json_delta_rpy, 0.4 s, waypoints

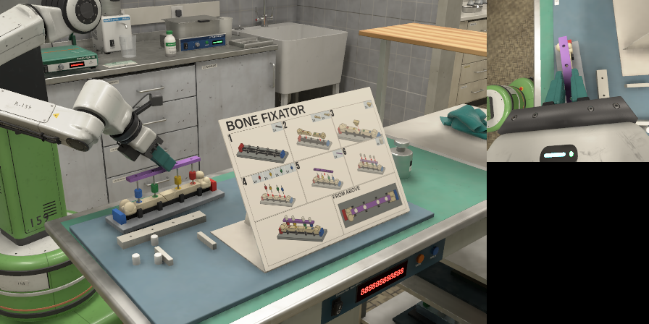R 676 -15 130, 7 66 -75, 100 -10 0, 17. Base. Camera 1583 -734 599, -63 68 -38, 73 68 0

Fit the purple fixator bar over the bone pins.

{"arm": {"position": {"x": 0.1, "y": 0.8, "z": -11.5}, "rotation": {"roll": 0.0, "pitch": 0.0, "yaw": 0.4}, "grip": 0.00}, "base": {"forward": 0.1, "left": 0.0, "turn_left": 0.0}}
